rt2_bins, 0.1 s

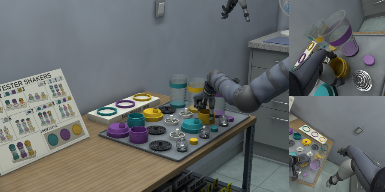R 589 -31 449, 0 0 -100, 100 0 0, 96, tips 15 -12 123, 21 106 124, 4 106 125, -13 107 122, -28 104 102. L 628 93 36, -1 0 -100, -87 50 0, 69, tips 15 -5 125, 24 -89 126, 6 -89 125, -10 -40 65, -22 -39 58. Base. Camera -431 1649 738, 64 -70 -31, -74 -68 0

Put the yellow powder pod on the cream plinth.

0 128 128 128 128 128 128 0 128 128 128 128 128 128 128 128 128 128 128 128 128 128 128 128 128 128 128 128 128 115 128 127 128 128 129 128 128 129 128 128 128 127 129 128 127 128 128 128
